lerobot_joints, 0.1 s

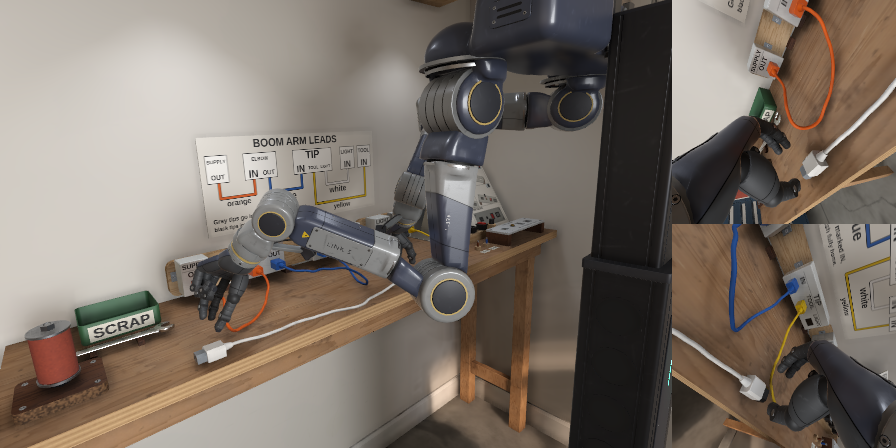R joints -30 90 -123 84 70 -96 110, 346 67 952, -1 -47 -88, 100 -1 0, 43, tips 15 18 124, 24 76 125, 6 76 125, -10 40 66, -21 39 59. L joints 76 13 -19 104 22 -74 -65, 351 558 954, 1 47 -88, -100 1 0, 43, tips 15 -18 124, 24 -76 125, 6 -76 125, -10 -40 66, -21 -39 59. Torso joints 674. Base. Camera -287 755 1250, 78 -59 -21, -61 -79 -6
{"right_j1.pos": -30.2, "right_j2.pos": 90.1, "right_j3.pos": -122.8, "right_j4.pos": 84.0, "right_j5.pos": 70.1, "right_j6.pos": -96.5, "right_j7.pos": 110.0, "right_grip.pos": 45, "right_thumb_x.pos": 15.1, "right_thumb_y.pos": 17.8, "right_thumb_z.pos": 124.1, "right_index_x.pos": 23.8, "right_index_y.pos": 76.2, "right_index_z.pos": 125.4, "right_middle_x.pos": 6.4, "right_middle_y.pos": 76.2, "right_middle_z.pos": 124.9, "right_ring_x.pos": -10.0, "right_ring_y.pos": 40.2, "right_ring_z.pos": 66.1, "right_little_x.pos": -21.2, "right_little_y.pos": 39.4, "right_little_z.pos": 59.5, "left_j1.pos": 75.8, "left_j2.pos": 12.7, "left_j3.pos": -18.6, "left_j4.pos": 103.6, "left_j5.pos": 22.2, "left_j6.pos": -73.7, "left_j7.pos": -64.5, "left_grip.pos": 45, "left_thumb_x.pos": 14.8, "left_thumb_y.pos": -17.7, "left_thumb_z.pos": 124.1, "left_index_x.pos": 23.5, "left_index_y.pos": -76.4, "left_index_z.pos": 125.5, "left_middle_x.pos": 6.2, "left_middle_y.pos": -75.9, "left_middle_z.pos": 124.9, "left_ring_x.pos": -9.6, "left_ring_y.pos": -40.0, "left_ring_z.pos": 66.3, "left_little_x.pos": -21.0, "left_little_y.pos": -39.3, "left_little_z.pos": 59.5, "t1.pos": 673.5, "forward.pos": 0.0, "left.pos": 0.0, "turn_left.pos": 0.0}

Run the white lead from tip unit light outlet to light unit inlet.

{"right_j1.pos": -30.1, "right_j2.pos": 90.2, "right_j3.pos": -122.8, "right_j4.pos": 84.1, "right_j5.pos": 70.1, "right_j6.pos": -96.5, "right_j7.pos": 110.0, "right_grip.pos": 45, "right_thumb_x.pos": 15.2, "right_thumb_y.pos": 17.5, "right_thumb_z.pos": 124.1, "right_index_x.pos": 23.7, "right_index_y.pos": 76.3, "right_index_z.pos": 125.4, "right_middle_x.pos": 6.3, "right_middle_y.pos": 76.3, "right_middle_z.pos": 124.8, "right_ring_x.pos": -10.1, "right_ring_y.pos": 40.2, "right_ring_z.pos": 65.8, "right_little_x.pos": -20.9, "right_little_y.pos": 39.5, "right_little_z.pos": 59.5, "left_j1.pos": 75.7, "left_j2.pos": 12.7, "left_j3.pos": -18.6, "left_j4.pos": 103.6, "left_j5.pos": 22.2, "left_j6.pos": -73.7, "left_j7.pos": -64.4, "left_grip.pos": 45, "left_thumb_x.pos": 15.0, "left_thumb_y.pos": -17.5, "left_thumb_z.pos": 124.1, "left_index_x.pos": 23.5, "left_index_y.pos": -76.0, "left_index_z.pos": 124.7, "left_middle_x.pos": 6.1, "left_middle_y.pos": -75.9, "left_middle_z.pos": 124.9, "left_ring_x.pos": -9.7, "left_ring_y.pos": -40.0, "left_ring_z.pos": 66.5, "left_little_x.pos": -20.8, "left_little_y.pos": -39.3, "left_little_z.pos": 59.4, "t1.pos": 673.3, "forward.pos": 0.0, "left.pos": 0.0, "turn_left.pos": 0.0}
